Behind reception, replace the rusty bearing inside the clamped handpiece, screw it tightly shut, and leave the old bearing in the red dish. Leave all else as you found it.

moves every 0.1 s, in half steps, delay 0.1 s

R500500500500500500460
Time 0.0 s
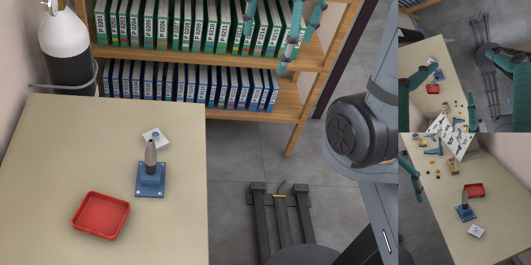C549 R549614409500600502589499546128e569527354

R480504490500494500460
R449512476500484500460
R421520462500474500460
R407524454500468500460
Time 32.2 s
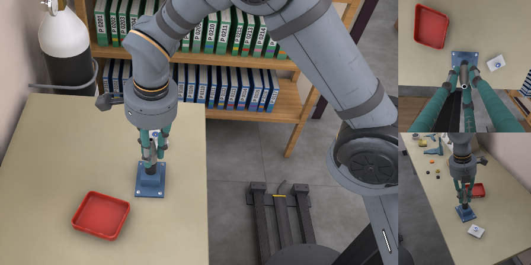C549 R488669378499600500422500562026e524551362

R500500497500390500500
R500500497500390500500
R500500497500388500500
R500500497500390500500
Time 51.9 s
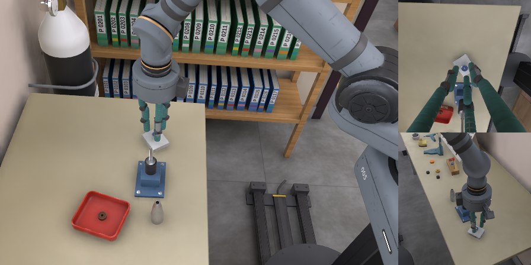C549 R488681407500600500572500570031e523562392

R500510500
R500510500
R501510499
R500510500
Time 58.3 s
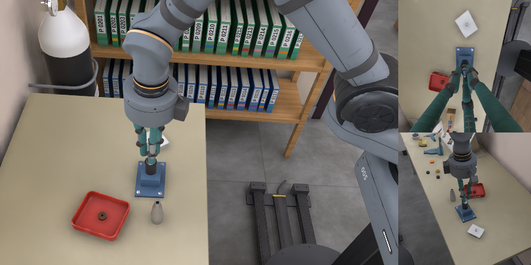C549 R488667377499600500572501570016e526549372

R500518500
R500518500
R500522500
R500526500
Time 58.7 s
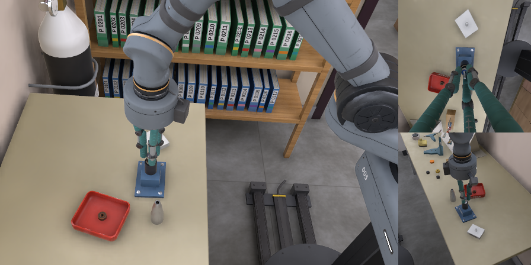C549 R488668378499600500572501570016e525549372

R497502500
hold
hold
hold
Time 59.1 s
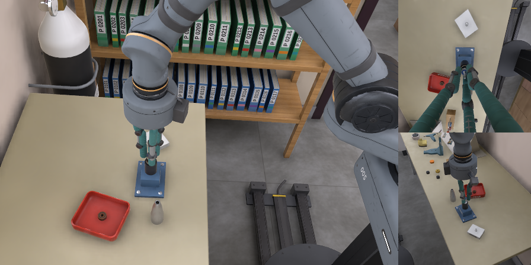C549 R488668378500600500572500570016e525549372

hold
hold
R500500500
R500498500
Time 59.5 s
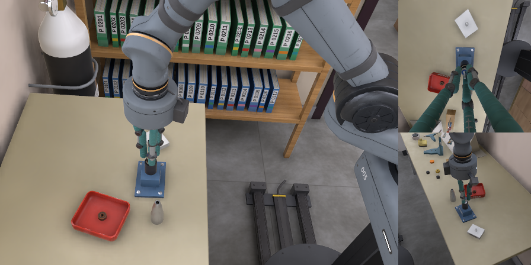C549 R488668378499600500572501570016e525549372

hold
hold
R500498500500500500514
hold
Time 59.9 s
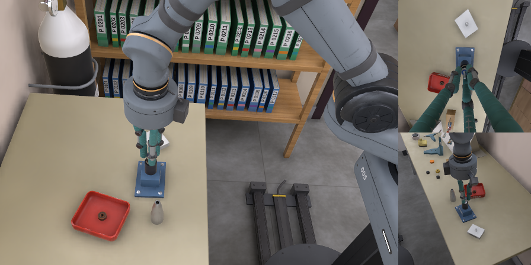C549 R488668378499600500572501570017e525549372

hold
hold
hold
hold
R500490500
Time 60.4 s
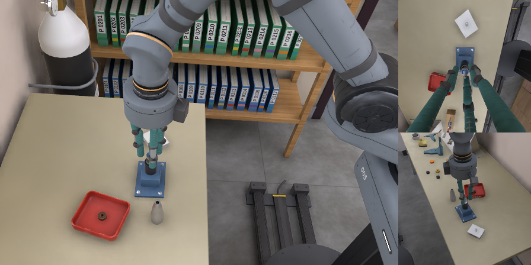C549 R488668378499600500572501570030e525549372

R500472500
R500456500500500500513
R500448500
R502450491
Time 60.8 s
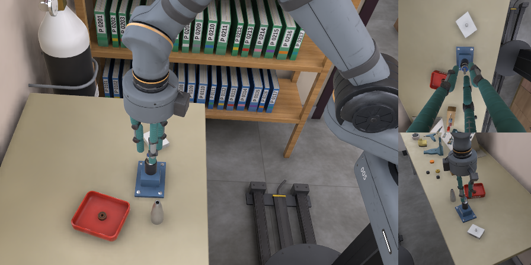C549 R488662377499600500572501570031e528546371

R506462476
R511480451
R516498425
R518518414
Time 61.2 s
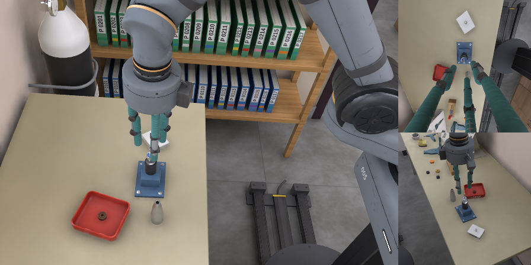C549 R489654372499600500572501570043e533541367

R519536415
R513548434
R509556457
R504550477
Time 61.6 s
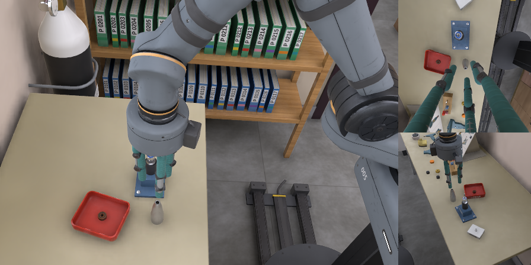C549 R493661354499600500572500570043e530542357

R502538491
R501522499
hold
hold
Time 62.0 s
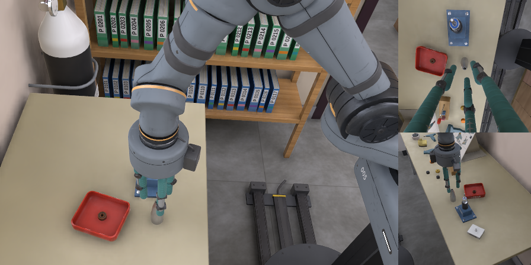C549 R494670351500600500572500570043e525546354

R500500500
hold
R500510500
R500526500
R499540501
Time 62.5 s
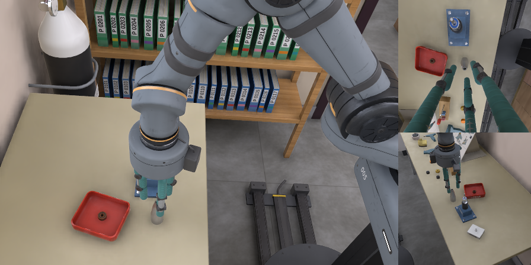C549 R494670351499600500572501570043e525547354

R499548501
R500550500
R500550500
R500544500
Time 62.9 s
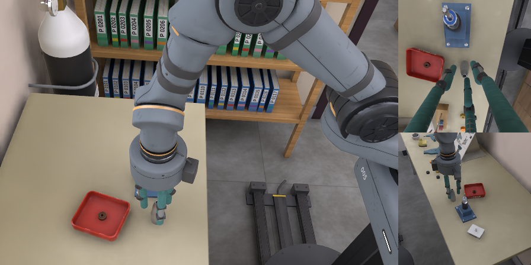C549 R494681352500600500572500570043e518554354

R501532501
R500518500
R500508500
hold
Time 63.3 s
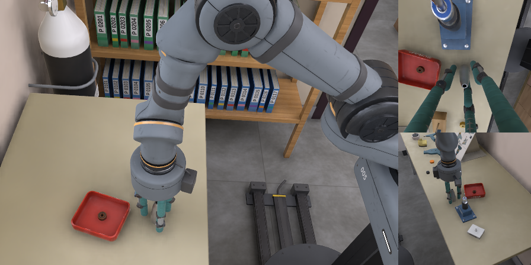C549 R494688352500600500572500570044e514559354

hold
R500498500500500500460
R500500500500500500460
R500500500500500500460
R500500500500500500460
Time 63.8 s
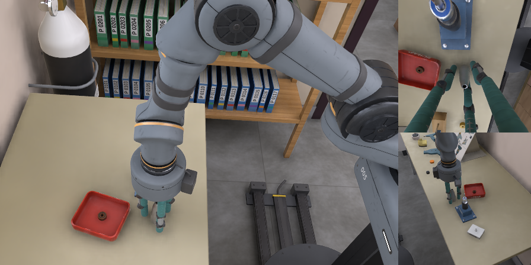C549 R494688352499600500572501570039e514559354

hold
hold
hold
hold
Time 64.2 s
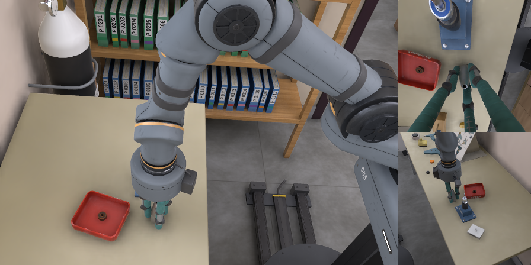C549 R494688352499600500572501570026e514559354

R500498500
R500484500500498500500
R500466500500494500500
R500442503500492500500
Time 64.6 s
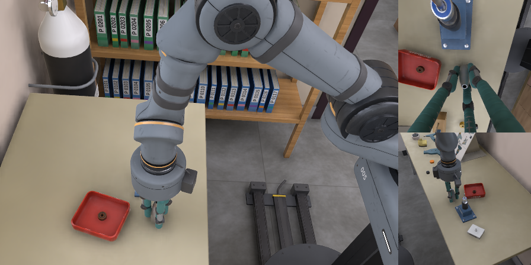C549 R493687352499600500571501570026e515558354

R498424509500494500500
R497414519500494497500
R494412527500494497500
R491414540500494500500
